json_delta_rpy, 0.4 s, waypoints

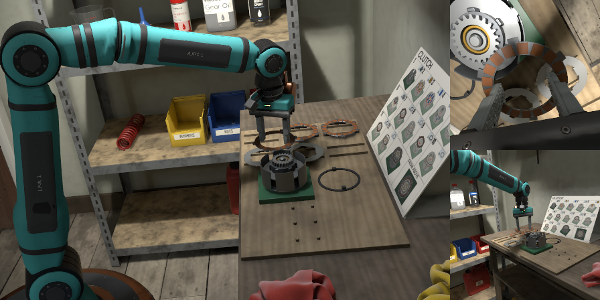R 704 80 122, 0 1 -100, -80 60 1, 59. Camera 401 -1146 793, 12 87 -48, 97 -20 -13

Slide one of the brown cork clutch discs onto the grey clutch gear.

{"arm": {"position": {"x": -3.7, "y": -78.0, "z": 3.8}, "rotation": {"roll": -0.6, "pitch": 0.2, "yaw": -6.0}, "grip": 0.56}}
